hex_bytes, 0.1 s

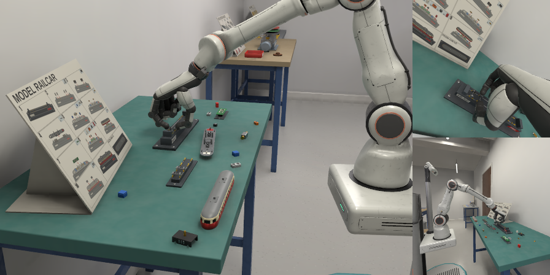R -106 452 1334, 0 100 1, -97 0 23, 9, tips 24 43 154, 25 85 157, 9 62 97, -14 58 86, -31 57 78. Base. Camera 485, 0 34 94, 100 0 0

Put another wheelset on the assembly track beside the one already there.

800800800800800800E6C8007EE8007FA8187FF800800800800800800800800800800800800
